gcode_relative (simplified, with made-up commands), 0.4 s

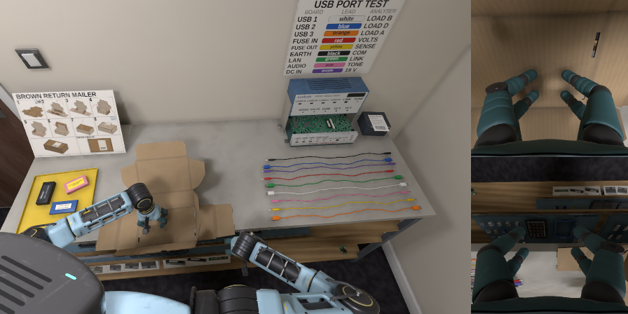R 334 -290 883, 32 -1 -95, 0 100 -1, 69, tips 19 -43 131, 19 43 131, -19 43 131, -19 -43 131. L 458 46 867, 0 0 -100, -1 100 0, 34, tips 18 25 131, 19 -26 131, -19 -25 131, -19 26 131. Base. Camera 36 -216 1849, 59 -7 -80, -8 -100 3

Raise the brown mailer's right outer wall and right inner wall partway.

T1 G91 G1 X18.7 Y1.4 Z-46.2 A0.2 B-21.4 C0.4 S69.6
T2 G91 G1 X-0.3 Y0.0 Z0.2 A0.0 B0.0 C0.0 S36.2
T2 M100 (thumb) 1.1 0.9 0.5
T2 M100 (index) 0.0 1.3 0.2
T2 M100 (ring) 0.0 -1.2 0.3
